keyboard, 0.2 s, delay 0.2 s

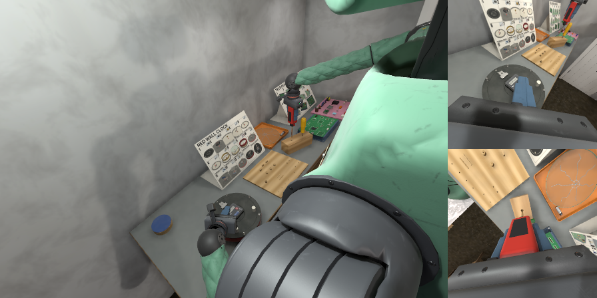R 300 649 1081, 0 100 -2, -42 2 91, 42. L -100 703 520, 19 42 89, 98 0 -21, 0. Base. Camera 888, -10 60 79, 99 16 0

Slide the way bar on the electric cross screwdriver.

R> a28 r11 s36 q10 x10
